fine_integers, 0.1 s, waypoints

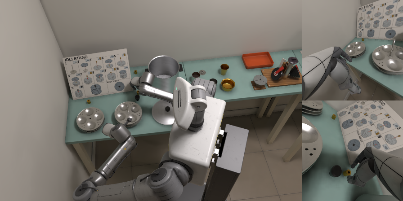R 539 -487 45, -4 -17 -98, 97 -23 0, 16, tips 15 28 134, 17 74 135, 7 47 80, -11 43 71. L 510 -87 145, -4 -26 -97, -99 13 0, 61, tips 10 2 134, 16 -104 136, 7 -47 80, -11 -43 71. Base. Camera -28 572 1564, 24 -54 -81, -94 -35 -5
53914,-48721,4487,23702,18823,-2119,1558,1495,2841,13376,1654,7366,13488,682,4670,7954,-1072,4332,7093,50994,-8744,14465,19388,-21978,2528,6086,1004,163,13397,1603,-10387,13571,667,-4699,8019,-1093,-4330,7141,0,0,0

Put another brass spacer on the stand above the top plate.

54072,-48647,2437,23669,18964,-1949,1463,1551,3023,13468,1659,7212,13580,670,4699,8018,-1071,4338,7133,50992,-8759,14462,19553,-21932,2562,6104,934,131,13425,1618,-10382,13528,667,-4697,8080,-1093,-4328,7204,-1,0,0
